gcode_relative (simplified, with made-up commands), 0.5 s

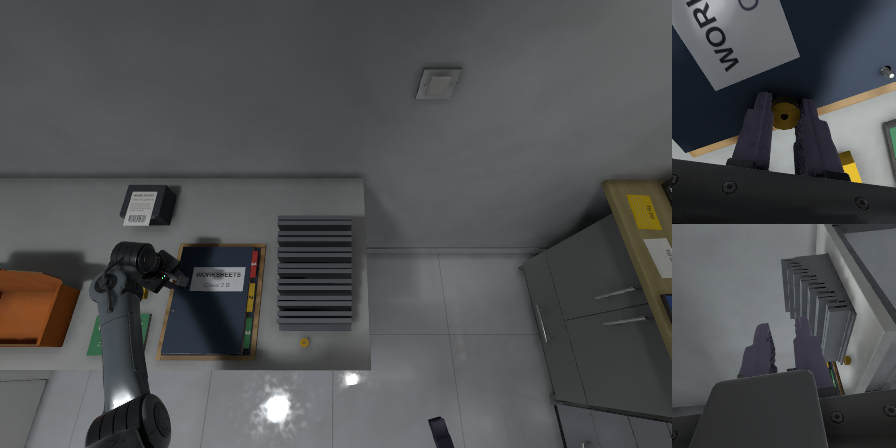R 108 -210 151, 97 25 -3, 0 -10 -99, 20. L 441 451 42, 1 0 -100, -84 54 0, 22. Base. Head 0 66. Camera 220 1 922, 41 0 -91, 0 -100 0

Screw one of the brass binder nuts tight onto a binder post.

T2 G91 G1 X-0.7 Y-0.1 Z-0.1 A-0.3 B-0.2 C-59.8 S0.2
